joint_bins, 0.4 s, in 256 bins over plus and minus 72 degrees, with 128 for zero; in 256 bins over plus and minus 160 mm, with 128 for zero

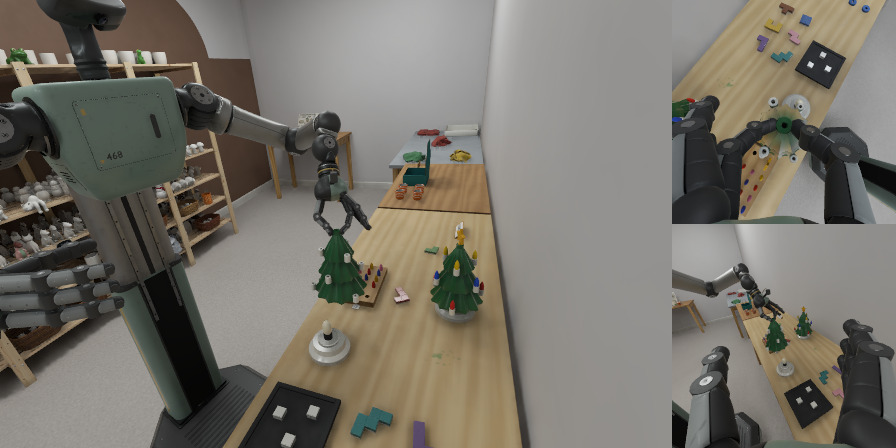R joints 21 64 -7 94 -63 50 132, 534 -280 492, 22 97 -11, 97 -23 -3, 126, tips 0 -75 145, 23 74 147, 0 74 147, -23 74 147. L joints 36 54 -28 109 -74 -13 160, 568 225 320, 38 -46 -80, -77 -64 0, 12, tips 0 16 144, 23 -79 145, 0 -14 146, -23 -89 140. Torso joints 924. Base. Camera 1010 -387 688, -53 73 -42, 83 55 -9

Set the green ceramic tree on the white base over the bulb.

128 128 128 128 128 128 128 255 128 128 128 128 128 128 128 128 128 128 128 128 138 120 114 130 130 119 137 0 128 128 128 128 128 128 128 128 128 128 128 128 128 128 128 128
